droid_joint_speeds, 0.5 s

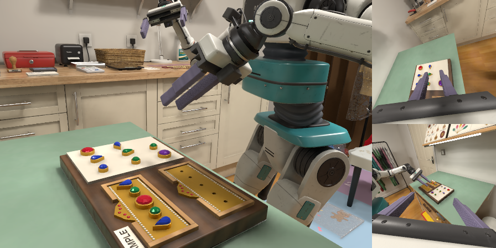R joints 31 45 4 120 -71 85 -8, 412 -151 327, 22 89 -39, 89 -35 -30, 128. L joints -5 72 6 133 -102 53 -27, 448 238 165, 57 -49 -66, -80 -49 -33, 36. Torso joints 348. Base. Camera 572 832 300, -24 -93 -29, -97 24 3

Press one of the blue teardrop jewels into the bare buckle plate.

[0.00, 0.00, 0.00, 0.00, 0.00, 0.00, 0.00, 0.00, 1.11, -0.39, -0.93, -0.28, -0.24, 0.63, 0.14, 0.72, 0.000, 0.000, 0.000, 0.000]
